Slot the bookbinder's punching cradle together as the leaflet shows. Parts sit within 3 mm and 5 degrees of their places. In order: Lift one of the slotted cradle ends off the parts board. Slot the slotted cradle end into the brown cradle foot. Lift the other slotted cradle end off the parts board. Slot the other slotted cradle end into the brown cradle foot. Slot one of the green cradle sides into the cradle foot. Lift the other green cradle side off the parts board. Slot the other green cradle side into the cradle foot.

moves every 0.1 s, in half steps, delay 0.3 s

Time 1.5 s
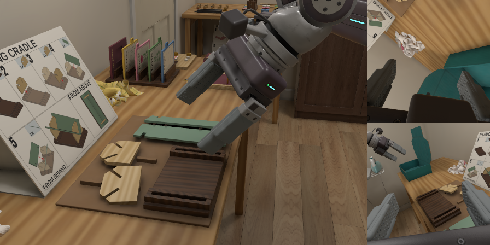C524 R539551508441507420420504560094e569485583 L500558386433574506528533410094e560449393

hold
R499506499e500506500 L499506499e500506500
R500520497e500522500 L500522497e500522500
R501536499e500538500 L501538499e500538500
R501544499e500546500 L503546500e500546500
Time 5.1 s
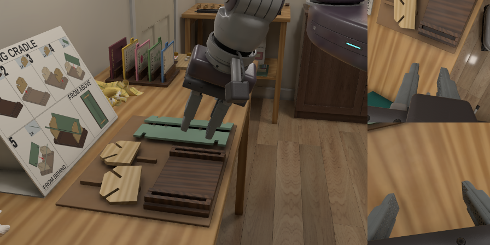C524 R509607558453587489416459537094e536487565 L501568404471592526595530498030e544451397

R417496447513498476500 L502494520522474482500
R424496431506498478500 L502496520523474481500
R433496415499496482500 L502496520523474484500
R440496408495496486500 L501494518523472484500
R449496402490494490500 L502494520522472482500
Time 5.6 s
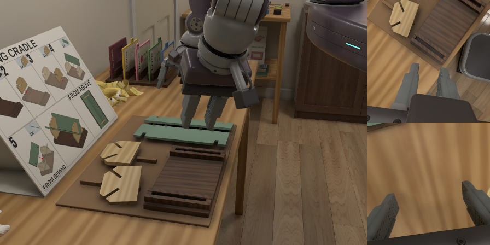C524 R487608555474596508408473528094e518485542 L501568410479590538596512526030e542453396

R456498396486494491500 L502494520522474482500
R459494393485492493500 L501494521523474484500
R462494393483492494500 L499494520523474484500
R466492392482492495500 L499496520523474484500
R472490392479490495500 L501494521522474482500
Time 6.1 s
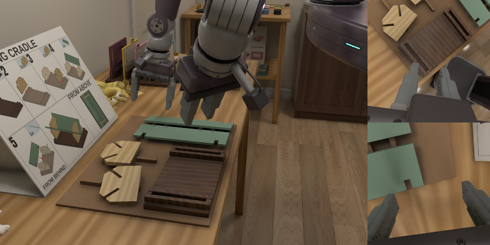C524 R473608534486599503404486525094e509488523 L501567415482585549588492547030e541455395

R475484389477488497500 L501494521522474482500
R479484391476488498500 L499494520523474484500
R480484395477490499500 L500494517523474484500
R483488403479492498500 L500494517519476485500
R492504425480498499500 L501494513514482489500
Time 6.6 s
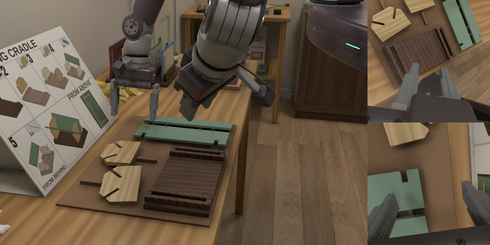C524 R463606502493599485402496518094e507491509 L501566421481576562569466563030e539458393

R499518449484502501500 L501496510510490493500
R502518476490504501500 L503498506506496497500
L503498503501498499500
R503500503
hold
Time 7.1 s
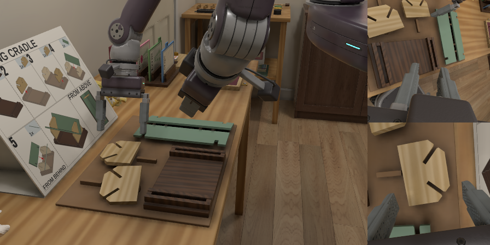C524 R459605479495595468401500513094e506497501 L500565424477568569552448568030e537460392

hold
hold
R504498502
R506498503 L503498500
hold
hold
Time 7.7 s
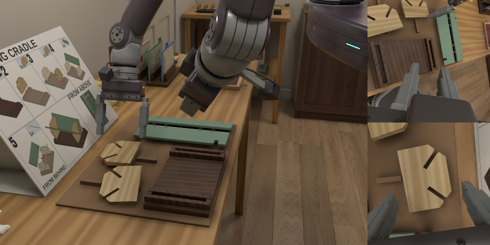C524 R459606478495594466401499514094e506498501 L500565425477568570551448568030e537460392

hold
R501502499
R501510499
R503518497500498500500
R504526496
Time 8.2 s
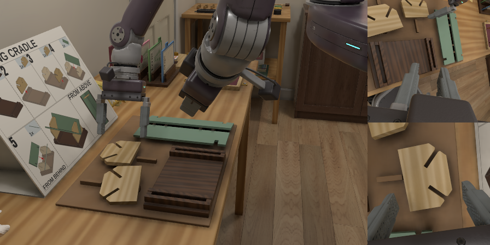C524 R459606479495594466401499514094e506497501 L500565424477568570551448568030e537460392

R502532493
R500534489
R502526490500500500500
R502516493
hold
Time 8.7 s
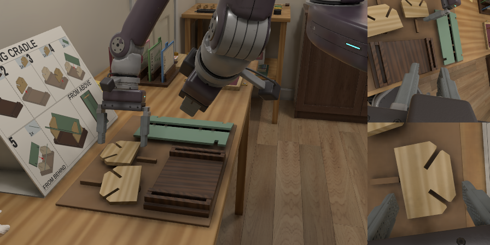C524 R459613477495594466401500513094e505503500 L500565424477568570551448568030e537460392

hold
R501498501
R501498501500500500460
R503498500500500500460
R503498500500500500460
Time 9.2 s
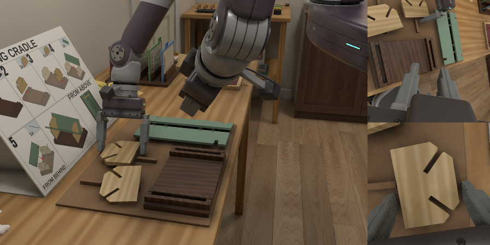C524 R459616476495594466401500513094e505508499 L500565424477568570551448568030e537460392

R503498500500500500490
R503496500500500500490
R503490500500500500490
R501480499 L503498503501498499500
R503464497500498503500
R507452496498494504500 L503498503503498500500
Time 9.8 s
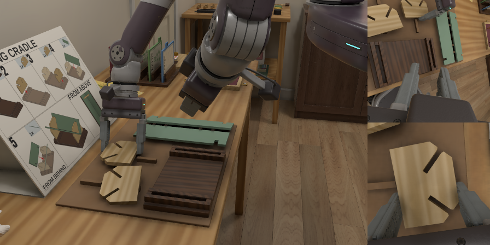C524 R459616476496594466401500513077e505508499 L500565424477568570551448568030e537460392

R513450490497486508500 L501498501503498500500
R517456483495478513500 L501498501503496497500
R520464478494472517500 L500496503503496497500
R522470477492470518500 L501496504
R523472475492468518500 L501498504501496499500
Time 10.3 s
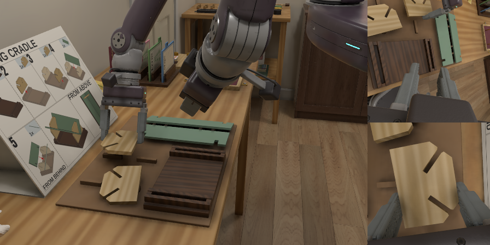C524 R460608475494594465400496509077e506498499 L500565425476567570550446568030e537461392

R525472474492468518500 L503498503503496497500
R525472474494468520500 L503498503504496499500
R525472474494466520500e518482496 L500498503e499504499
R525472474494466520500 L500498503501496499500
R525472474492468518500 L500496503503496497500
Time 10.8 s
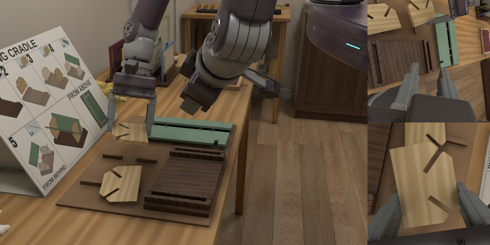C524 R465600468489590457404480483077e509489497 L500564426476566571546443568030e537461392

R525472474492468518500 L503496503
R525472474491468520500 L503498503501498499500
R528472474492468521500 L501498504503496497500
R528472474494468520500
R528472474494466520500 L500498503503496500500
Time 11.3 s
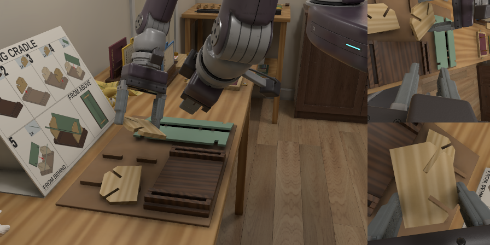C524 R471593461487585449417462458077e513483496 L500564426475564572544441568030e537461392

R525472474492466518500 L500498503503496500500
R528472474492468518500 L501498504503496497500
R528472474492468518500 L503498503503496497500
R526470475492468521500 L501498501
R526470475492468521500 L501498501501496499500
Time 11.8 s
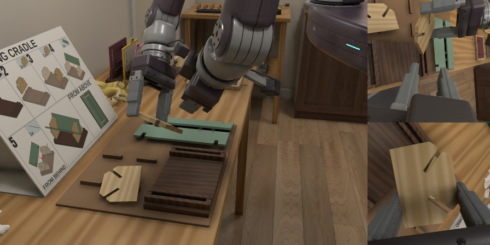C524 R477586454488579440441446440077e517479495 L499564427473563573541439568030e537462392

R528472474492468518500 L501496504503496497500
R528472474492468518500 L501496504
R525474477492470518500 L500498503503498500500
R523476478494472517500 L500498503503496500500
R519482482495478513500
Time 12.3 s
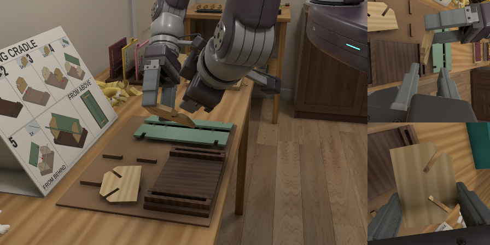C524 R484579447493573432471433431077e521476493 L499564427472562573537436568030e536462392

R514488489497486508500 L501498501501498499500
R507492496
R503494500499498501500
hold
R501498501
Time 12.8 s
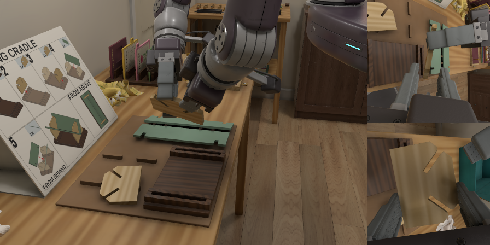C524 R489574442499569428495428431077e523474492 L499564428471561574535435567030e536462392

L503498503
L503504509
L501512518
L495524532
L489532544
L486538549
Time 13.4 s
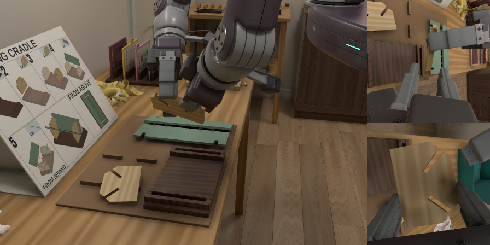C524 R489574442499569427496427431077e523473492 L499564429471561574535435567030e536463392

L486538549500500500500
L489528538
L495516524
L498506510
hold
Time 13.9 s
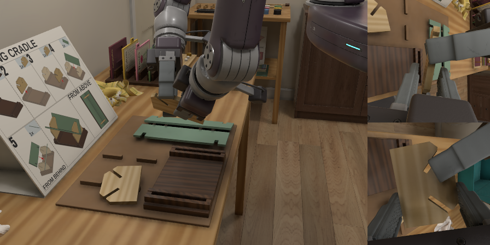C524 R489574442499569427496428431077e523473492 L496573439471561574535434567030e530470400

hold
L501498501500500500470
hold
hold
L503498500
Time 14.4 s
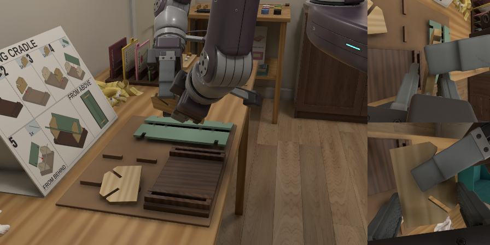C524 R489574442499569427496427431077e523473492 L495575442471561574535434567030e528473402

R503498500500500500515
hold
hold
hold
hold
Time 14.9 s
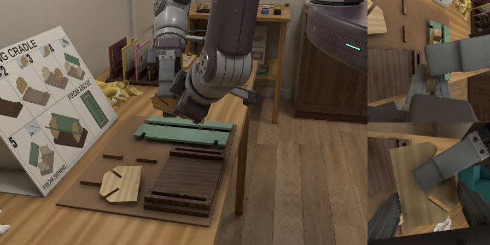C524 R489573442499569427496427431092e523473492 L495575442471561574535434567012e528473402

R501494507
R501488513501500499500
R498484518502506496500 L501502499497500500500
R494488520503512492500 L503506494493498501500
R487502515505518487500 L503514486486496502500
R484516507507524485500 L502522479477494502500
R482524501508528482500 L501530472469492502500
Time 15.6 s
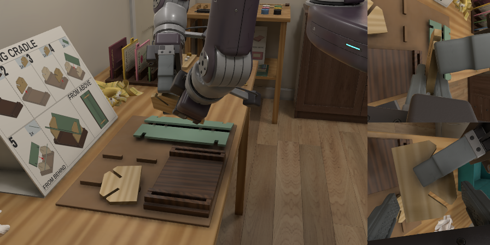C524 R489572444499569428494428431092e523472493 L495575442472561574535435568012e528473402

R480526499509530480500 L501534466463492502500
R479526498509532480500 L502534465462492503500
R479526498509532480500 L502534465462492503500
R482528498509532480500 L504536466462490503500
R480528499509530480500 L502534465462490503500
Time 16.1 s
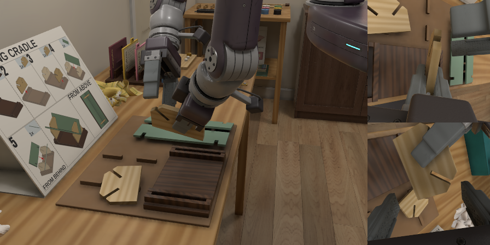C524 R484576446495574433469435431092e522473493 L494582436467575557532452581012e529471405

R480526499509530480500 L504534463462490503500
R480526499508532482500 L502534465463492502500
R482526498508532482500 L504536469469492502500
R482528498509530480500 L502536476474494502500
R480528499509530480500 L500534486484496501500
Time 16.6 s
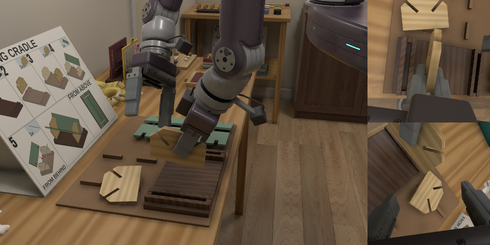C524 R478584446492581442439449439092e518477489 L495591427461588527526482595012e529472412

R482526498509532480500 L500528494492498500500
R482526498509532480500 L501516499
R482526498509532480500 L503506500
R482526498508532482500
R483526500508532482500
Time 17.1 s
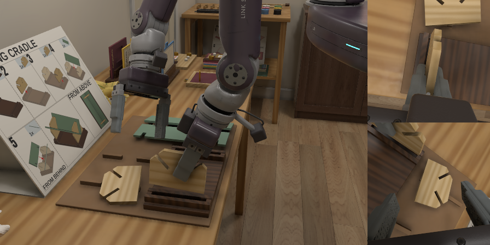C524 R473591445492587451417467456092e515483485 L495601422460591509522500598012e526479417

R482526498509530480500
R483526497509530480500
R484526498508530482500 L500498500
R486522500506528483500
R489516500505522487500
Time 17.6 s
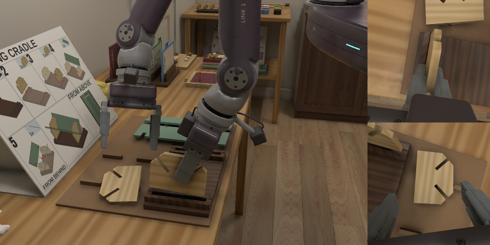C524 R468598445495591459404484477092e511491482 L495602421460591508522500598012e526480417

R494510500503514492500
R497504500502508496500
hold
R503498500
hold
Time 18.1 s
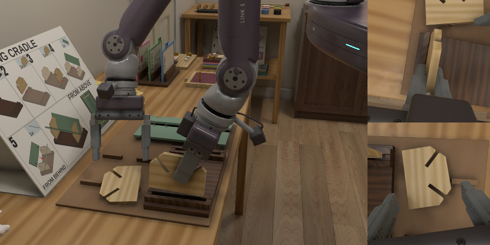C524 R464604445501594466400501499092e510500480 L495602421460591509522500598012e526479417

hold
R503502500 L503500500
R504508499 L504504502
R504514496 L506508500
R504516496501498501500 L504508499
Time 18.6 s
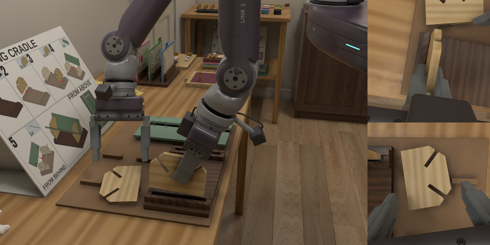C524 R464605445501594466400501501092e510501480 L495602421460591509522500598012e526480417

R503520494 L503510500
R503526492 L503510500
R503526492 L503506500499500499500
R503522492 L506504500500500497500
R502514493 L504502502499500496500
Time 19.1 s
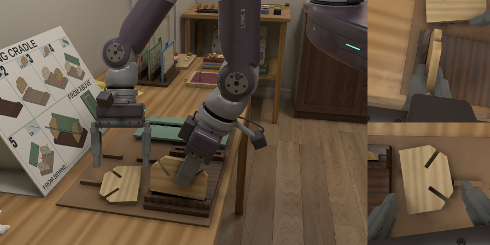C524 R464609444501594466400501500092e510505479 L495604421460591509522500598012e525482417

R502510496 L503502500499500493500
R501504499 L500502500499500493500
L500502500499500493500
L500504500499500496500
L501506501
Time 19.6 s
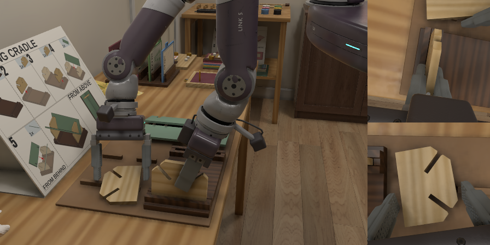C524 R464614441501594466400501500092e510511478 L496606421464593508522500598012e525483417

L501506501
L499504501
L500502500
hold
hold
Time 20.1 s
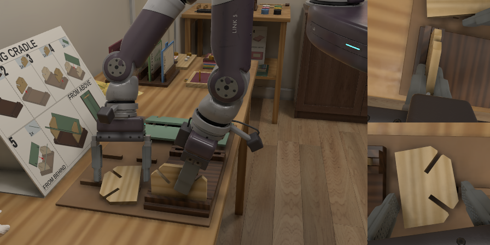C524 R464615441501594466400501500092e510511478 L495607421467594507522500598012e524484417

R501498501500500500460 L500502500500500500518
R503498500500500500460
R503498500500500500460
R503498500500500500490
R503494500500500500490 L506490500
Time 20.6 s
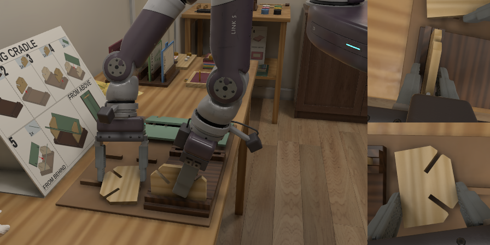C524 R464615442501594466400501500077e510512478 L495608421467594507522500598027e524484417

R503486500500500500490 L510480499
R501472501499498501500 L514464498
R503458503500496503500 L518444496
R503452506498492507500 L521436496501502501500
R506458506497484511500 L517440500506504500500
